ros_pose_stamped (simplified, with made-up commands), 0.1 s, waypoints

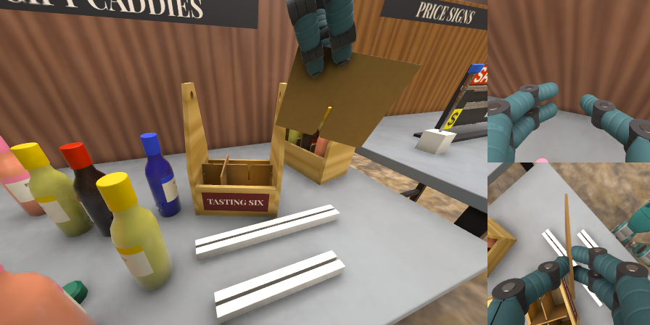R 340 -180 300, -20 -37 -91, -75 65 -10, 0, tips 0 -6 145, 12 9 146, -12 9 146. L 659 262 330, 91 9 -41, 10 -99 0, 22, tips 0 20 145, 12 -19 147, -12 -19 146. Base. Head -22 29. Camera 193 -34 282, 81 -33 -48, -37 -93 0
right_pose: {position: {x: 0.3404, y: -0.1798, z: 0.3000}, orientation: {x: 0.397, y: -0.893, z: 0.129, w: 0.170}}
right_gripper: {position: 0.0000}
right_thumb: {thumb_x: 0.0000, thumb_y: -0.0055, thumb_z: 0.1449}
right_index: {index_x: 0.0115, index_y: 0.0089, index_z: 0.1462}
right_middle: {middle_x: -0.0115, middle_y: 0.0085, middle_z: 0.1464}
left_pose: {position: {x: 0.6593, y: 0.2619, z: 0.3305}, orientation: {x: -0.837, y: -0.044, z: -0.544, w: 0.027}}
left_gripper: {position: 0.0220}
left_thumb: {thumb_x: 0.0000, thumb_y: 0.0202, thumb_z: 0.1451}
left_index: {index_x: 0.0115, index_y: -0.0187, index_z: 0.1468}
left_middle: {middle_x: -0.0115, middle_y: -0.0190, middle_z: 0.1465}
base: {forward: 0.0000, left: 0.0000, turn_left: 0.000}
head: {pan: -0.381, tilt: 0.500}

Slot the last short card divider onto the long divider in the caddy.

right_pose: {position: {x: 0.3636, y: -0.1377, z: 0.2952}, orientation: {x: 0.543, y: -0.808, z: 0.177, w: 0.147}}
right_thumb: {thumb_x: 0.0000, thumb_y: 0.0141, thumb_z: 0.1338}
right_index: {index_x: 0.0115, index_y: -0.0064, index_z: 0.1395}
right_middle: {middle_x: -0.0115, middle_y: -0.0077, middle_z: 0.1389}
left_pose: {position: {x: 0.6588, y: 0.2622, z: 0.3314}, orientation: {x: -0.838, y: -0.041, z: -0.544, w: 0.024}}
left_gripper: {position: 0.0218}
left_thumb: {thumb_x: 0.0000, thumb_y: 0.0199, thumb_z: 0.1450}
left_index: {index_x: 0.0115, index_y: -0.0193, index_z: 0.1467}
left_middle: {middle_x: -0.0115, middle_y: -0.0192, middle_z: 0.1464}
head: {pan: -0.378, tilt: 0.498}
